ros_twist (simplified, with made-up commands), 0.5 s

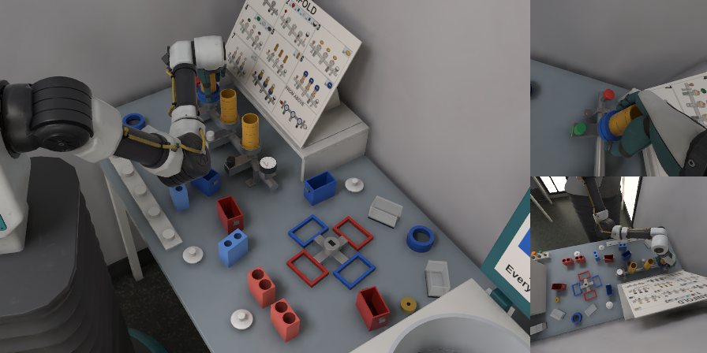R 526 -450 111, 0 -1 -100, 100 -7 0, 63, tips 15 8 124, 21 86 125, 4 86 125, -12 86 122, -27 88 109. Base. Camera -772 -390 1186, 66 -11 -74, -16 -99 0

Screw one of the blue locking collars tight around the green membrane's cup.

twist: {linear: {x: -0.001, y: -0.001, z: -0.002}, angular: {x: 0.00, y: -0.01, z: 1.50}}
gripper: {position: 0.063}
thumb: {thumb_x: 0.000, thumb_y: 0.000, thumb_z: 0.000}
index: {index_x: 0.000, index_y: 0.000, index_z: 0.000}
middle: {middle_x: 0.000, middle_y: 0.000, middle_z: 0.000}
ring: {ring_x: 0.000, ring_y: 0.000, ring_z: 0.000}
little: {little_x: 0.000, little_y: 0.000, little_z: 0.000}
cmd_vel: {linear: {x: 0.000, y: 0.000}, angular: {z: 0.000}}
